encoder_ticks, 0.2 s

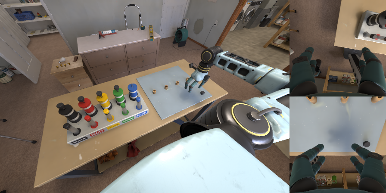R joints 95 113 -99 107 87 -86 94, 287 -558 133, 0 0 -100, -17 -99 0, 66, tips 18 -41 131, 19 41 131, -19 42 131, -19 -42 131. L joints -16 130 20 98 -52 84 -71, 442 360 323, 0 0 -100, 0 -100 0, 112, tips 19 66 131, 19 -66 131, -19 -66 131, -19 66 131. Torso joints 719. Base. Head -35 52. Camera 113 -44 593, 50 -36 -79, -58 -81 0
3131,3339,918,3269,3034,1066,3118,66,18,-41,131,19,41,131,-19,42,131,-19,-42,131,1867,3527,2273,3166,1456,3008,1241,112,19,66,131,19,-66,131,-19,-66,131,-19,66,131,719,0,0,2048,1644,2639

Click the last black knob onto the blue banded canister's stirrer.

3133,3355,873,3154,3028,1117,2990,66,18,-42,131,19,41,131,-19,41,132,-19,-41,131,1867,3528,2273,3166,1456,3008,1241,112,19,66,131,19,-66,131,-19,-66,131,-19,66,131,719,0,0,2048,1645,2639
